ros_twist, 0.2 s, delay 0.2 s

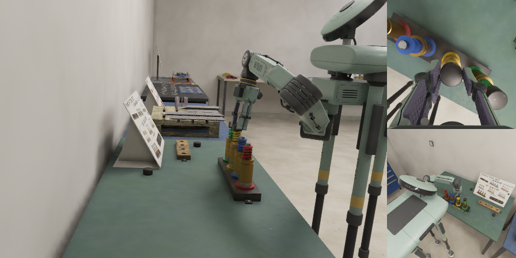R 519 -45 211, 18 11 -98, 50 -87 0, 37. Base. Camera 806 1280 485, -9 -97 -22, -100 8 5

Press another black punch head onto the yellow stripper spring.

twist: {linear: {x: -0.002, y: 0.000, z: -0.003}, angular: {x: 0.00, y: 0.00, z: 0.00}}
gripper: {position: 0.054}
cmd_vel: {linear: {x: 0.000, y: 0.000}, angular: {z: 0.00}}
